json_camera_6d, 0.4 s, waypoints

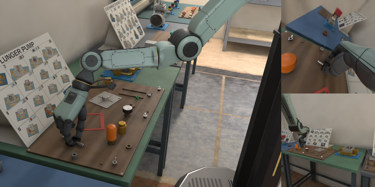R -226 148 1001, -6 87 48, -50 39 -77, 11, tips 19 35 149, 21 78 150, 8 52 77, -13 50 69. Base. Camera 1458, 6 -88 -48
{"arm": {"position": [-0.226, 0.148, 1.001], "rotation": [0.865, 0.285, -0.412, -0.498, 0.394, -0.773], "gripper": 0.011, "thumb": [0.019, 0.035, 0.149], "index": [0.021, 0.078, 0.150], "middle": [0.008, 0.052, 0.077], "ring": [-0.013, 0.050, 0.069]}, "base": [0.000, 0.000, 0.000]}

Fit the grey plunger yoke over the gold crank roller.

{"arm": {"position": [-0.226, 0.135, 0.994], "rotation": [0.869, 0.278, -0.409, -0.491, 0.392, -0.778], "gripper": 0.000, "thumb": [0.022, 0.060, 0.141], "index": [0.024, 0.054, 0.142], "middle": [0.008, 0.053, 0.076], "ring": [-0.013, 0.051, 0.068]}, "base": [0.001, 0.000, 0.000]}
